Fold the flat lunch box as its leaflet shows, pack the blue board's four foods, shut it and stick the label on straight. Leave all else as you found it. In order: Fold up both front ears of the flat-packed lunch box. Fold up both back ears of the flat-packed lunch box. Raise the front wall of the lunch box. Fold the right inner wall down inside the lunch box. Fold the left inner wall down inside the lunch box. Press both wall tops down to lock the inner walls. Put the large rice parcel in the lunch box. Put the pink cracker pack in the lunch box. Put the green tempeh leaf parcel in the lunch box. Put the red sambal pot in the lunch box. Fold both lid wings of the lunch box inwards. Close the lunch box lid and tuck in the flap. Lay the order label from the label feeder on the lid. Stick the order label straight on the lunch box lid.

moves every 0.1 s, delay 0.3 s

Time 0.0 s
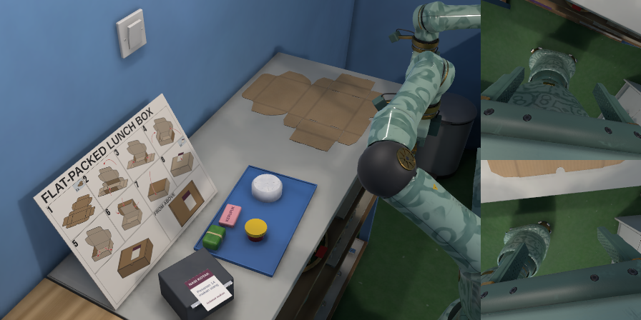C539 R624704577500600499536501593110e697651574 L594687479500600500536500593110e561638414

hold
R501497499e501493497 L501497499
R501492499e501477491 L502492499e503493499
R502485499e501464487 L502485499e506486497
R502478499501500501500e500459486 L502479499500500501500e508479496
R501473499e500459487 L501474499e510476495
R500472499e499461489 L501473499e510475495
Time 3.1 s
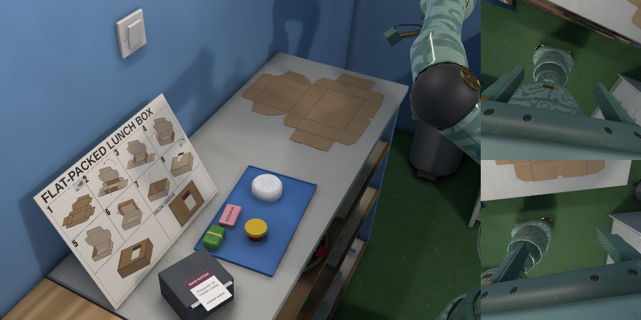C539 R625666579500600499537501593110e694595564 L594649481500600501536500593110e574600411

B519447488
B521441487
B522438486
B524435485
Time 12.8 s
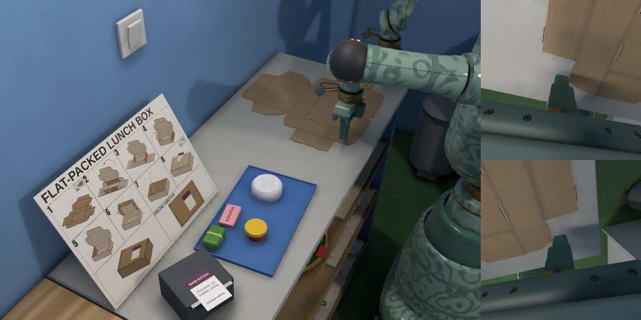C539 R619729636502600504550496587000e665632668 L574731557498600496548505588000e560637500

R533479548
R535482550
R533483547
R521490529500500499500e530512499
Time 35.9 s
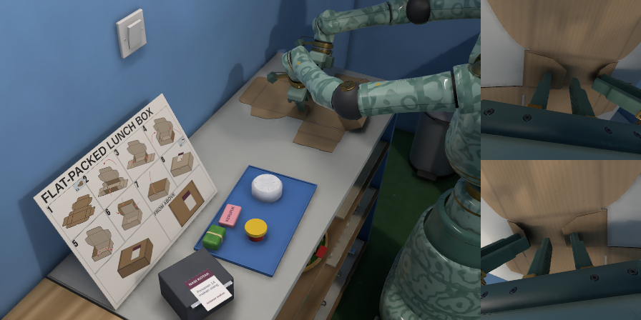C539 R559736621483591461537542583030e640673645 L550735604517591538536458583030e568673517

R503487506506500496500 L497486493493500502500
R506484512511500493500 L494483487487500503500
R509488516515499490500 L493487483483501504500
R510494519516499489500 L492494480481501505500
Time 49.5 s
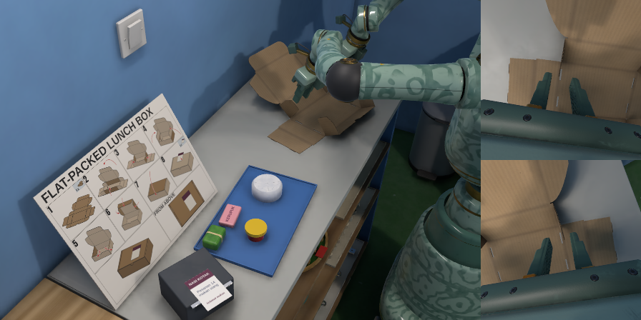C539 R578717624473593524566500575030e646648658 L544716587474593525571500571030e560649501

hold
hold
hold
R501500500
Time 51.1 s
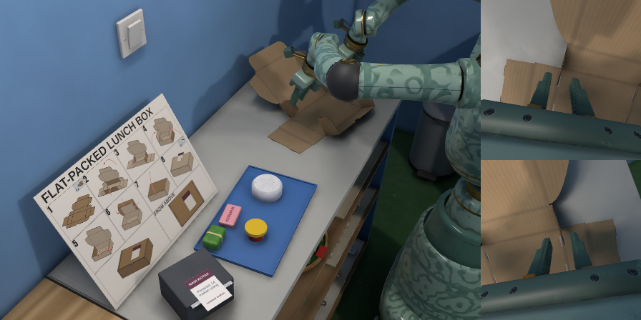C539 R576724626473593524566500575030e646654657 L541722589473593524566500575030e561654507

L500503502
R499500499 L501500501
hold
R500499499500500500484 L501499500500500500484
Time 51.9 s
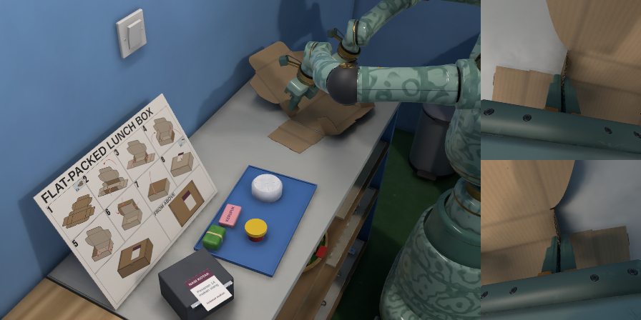C539 R573730627473593523566500575001e645657655 L539728592474594523566500575001e562657510

hold
hold
R502500499501499500500 L502500496501498502500
R503500498502497502500 L505500493502497503500
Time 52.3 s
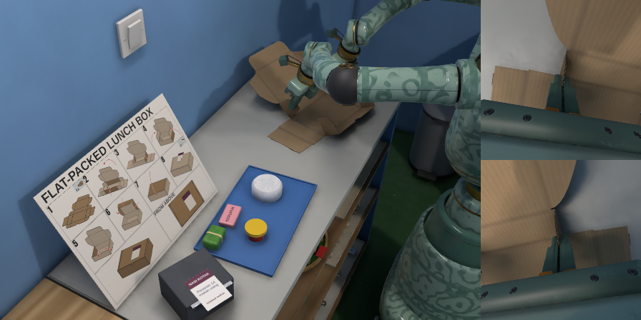C539 R573730627473594523566501575001e645657656 L539728592474594523566500575001e562658510

R505501497503496503500 L509500490503495504500
R506501496504495503500 L511500489503494504500e497496489
R506501496504495503500 L512500488503494505500
R506501496504494504500 L512500487503494505500
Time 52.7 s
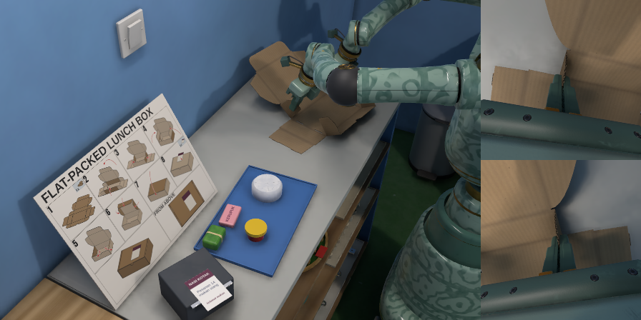C539 R573730627471593523564501577001e645658656 L540728591472593524565500576001e561657508

R506501495504494505500 L513500487503493506500
R506501495504494505500 L513500487503493506500
R506501496503495504500 L512500489502494505500
R505501496502495503500 L510500490502495504500
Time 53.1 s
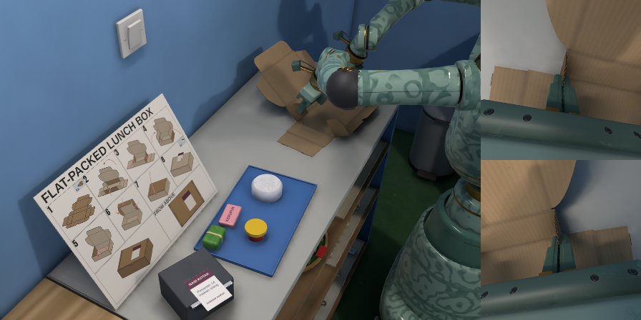C539 R575730625463589526558500582001e647658658 L546728587464590526558499581001e560657503

L506500494
R502500499501499500500 L502500497
hold
hold
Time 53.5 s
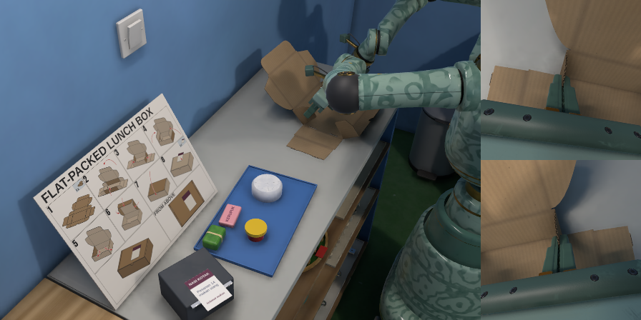C539 R577730623455585526551501586001e649660659 L551729582456586527551500586001e560658501

R501500501500500500515
hold
hold
hold
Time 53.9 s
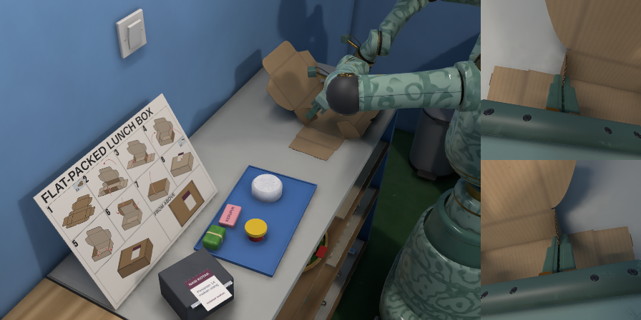C539 R578730622454585526550501587001e650660659 L551729582455585527551500586001e560658500

R500500500500501498500
R501500500495500490500
R502500499489500480500
R503500498482500469500
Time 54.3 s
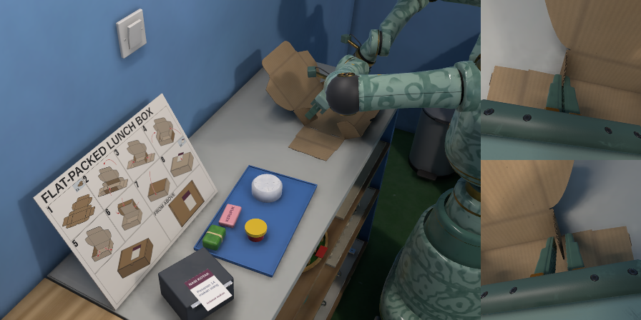C539 R578731623455586526550500587016e650660659 L551729581455585526550500586001e560658501

R503500497477500461500
R503498496476500461500
R503497496478500466500
R503498496485500477500
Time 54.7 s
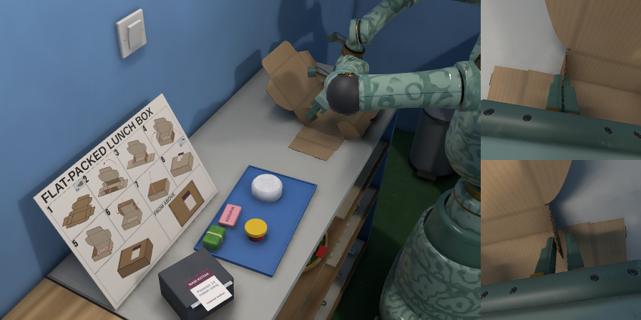C539 R579731623486599509550499586016e646657657 L551729581455585526550500586001e560658501

R502498497491500487484
R501499499
hold
hold
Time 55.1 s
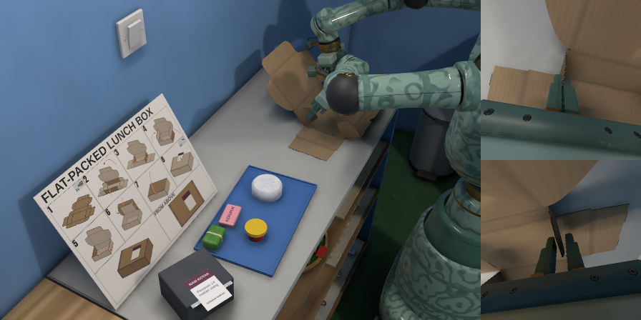C539 R580731621528594484550500587016e634659644 L551729581455585526550500586001e560658501

hold
R501500501500501499500
L500500499500499501519
hold
L500500500500500501500
R500500500500500500500
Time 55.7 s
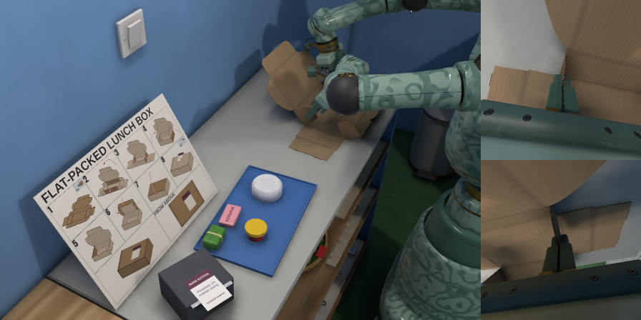C539 R580730621531593482550501587001e633660641 L551729582455586526551500586001e560658501

L502498500500500500508
R502502498504500505500 L509486495501500502500
R505504497508500512500 L519470489503500505512
R507507497512500519500 L524467486499507506500e497479491
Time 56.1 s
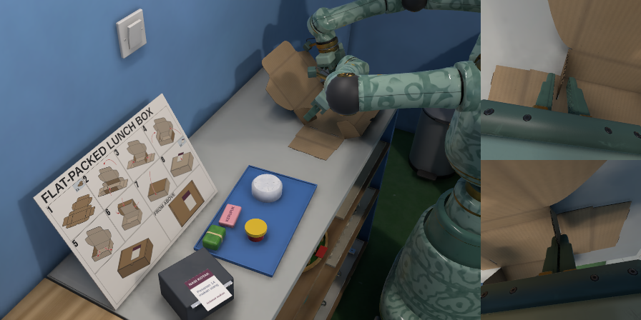C539 R580730621531593482550500587001e633660641 L551729581455585526550500586028e560658501

R509510497514500523500 L524475486492517506515e498477494
R509512496515500526500 L522485488485525505500
R508514496515500526500 L521491489481530504514
R507514495513500523500 L520494489479533504500
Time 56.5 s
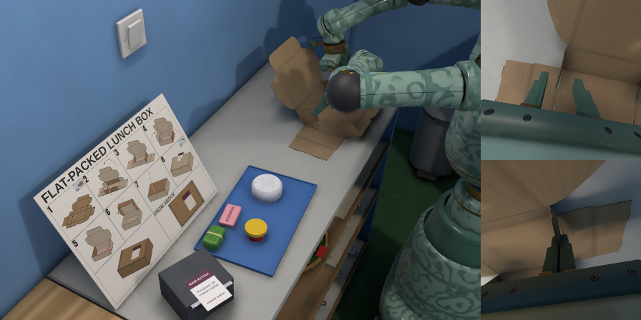C539 R581732621515598492550499587001e638658649 L558720578451582529553502585040e559653498

R506514496511500518500 L520495489479534504515
R505512497508499513500 L520497489480534504500
R504510498504499507500 L520500489480533504516
R503508498501500502500 L521504489481534504500
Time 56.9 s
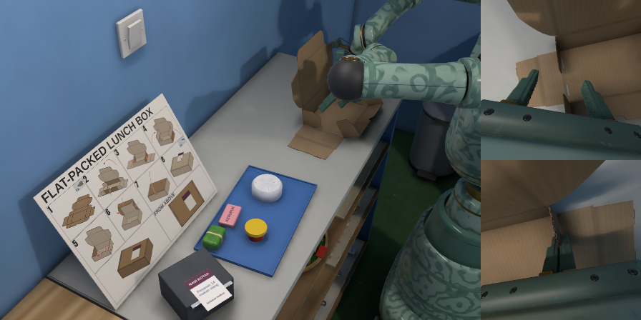C539 R583735620477596514551500586001e647657658 L567715573457586527581524553069e559645497

L521508490483535503508
R503507498 L517509491486529502500
L513507493490522502500
L508503497494513501500
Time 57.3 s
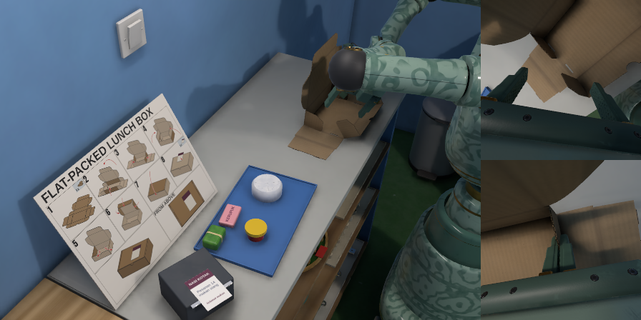C539 R584737619462590522550500587001e649660658 L575715568463590522593538499100e559641499

hold
L500500500
hold
hold
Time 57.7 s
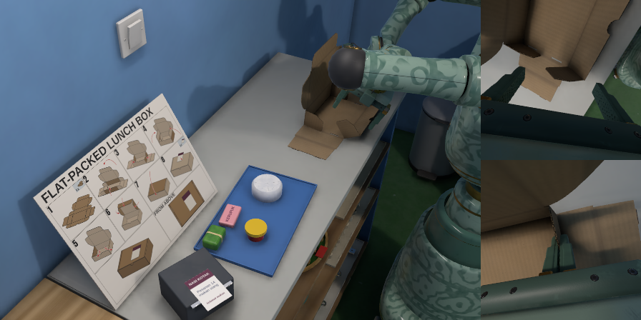C539 R584737619462590522550500587001e649660658 L581718566467593519585537463108e560641501

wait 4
L497514503
L494528505500501500500
L494529505
L495521504
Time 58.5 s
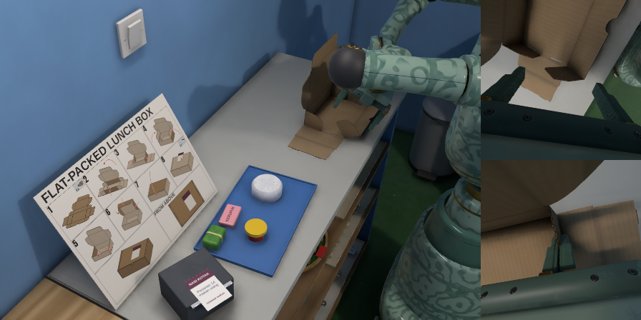C539 R584737619462590522550500587001e649660658 L581719566467593519585537463108e559643501

L494513504
L492507504
L493500504
L495495503
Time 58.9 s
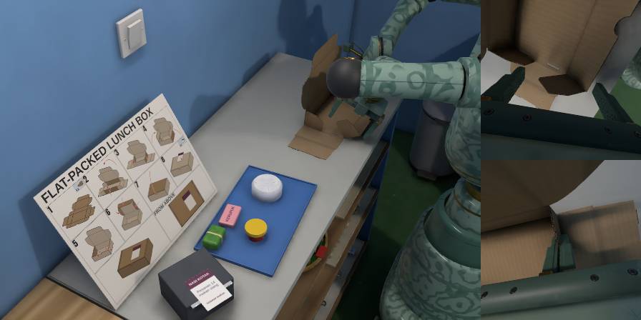C539 R584737619462590522550500587001e649660658 L579729568468593519585537462108e560649502

L494493504499500499500
L492493505498500497500
L491493505497500495500
L490494506497500494500
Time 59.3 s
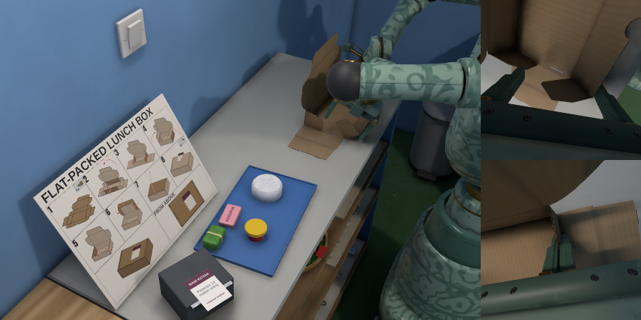C539 R584737619462590522550500587001e649660658 L576729569468593519585537462108e560649502

L489496506497500494500
L490498506497500494500
L490499506496500494500
L491500506496500495500
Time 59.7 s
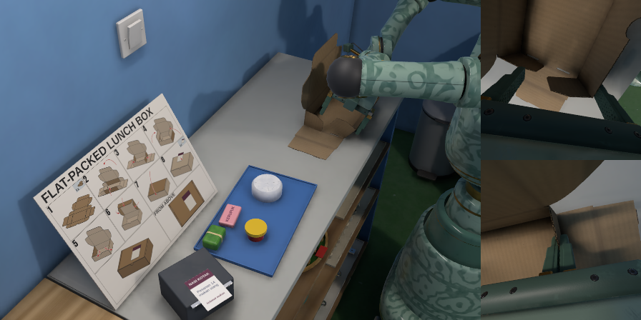C539 R584737619462590522550500586001e649660658 L572727571475596515587529460108e560647502

L492500505498500496500
L495501503499499497500
hold
hold
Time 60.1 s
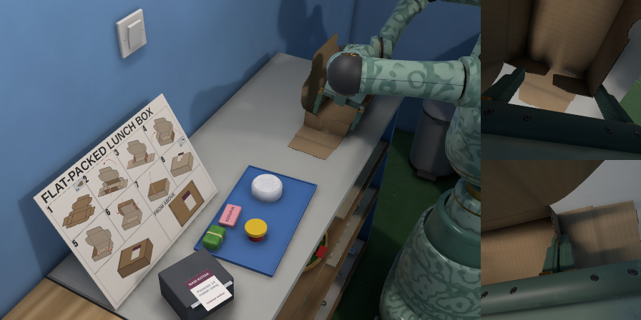C539 R584737619462590522550500586001e648660658 L568726574483598509589519459108e560647503

L500500501
hold
L499501501500500500500
L497503502498500497500
L496505503497500495495
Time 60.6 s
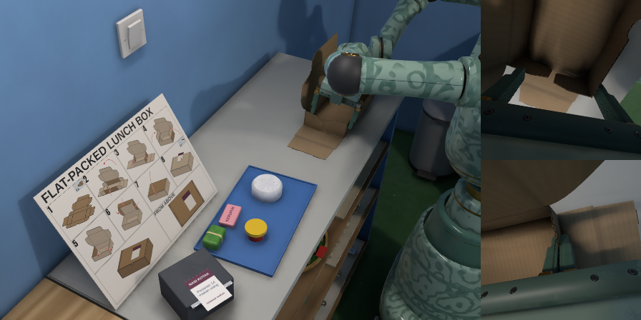C539 R584737619462590522550500586001e649660658 L567726574486599509590517459108e560647504

L497506502497500495500
L500507500497500495500
L501508500
hold
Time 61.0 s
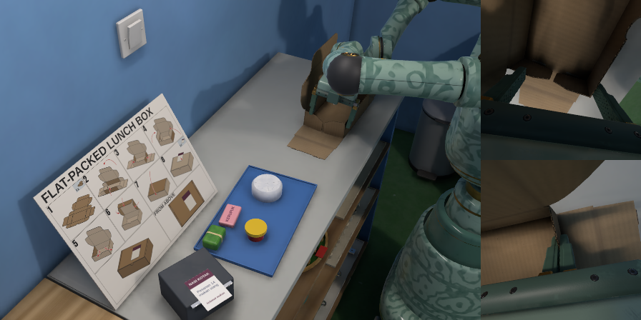C539 R584737619462590522550500586001e648660658 L566727575490599506590512458106e560648505

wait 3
R502507498499499499515
hold
R501505500
hold
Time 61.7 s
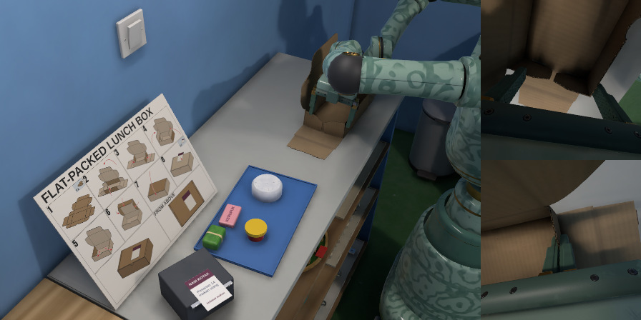C539 R584737619462590522551500586001e648660658 L566727575491599505590510458105e560648505

R503492499499500498500
R504470497497501496500
R507456497496501493500
R509453499495500492500
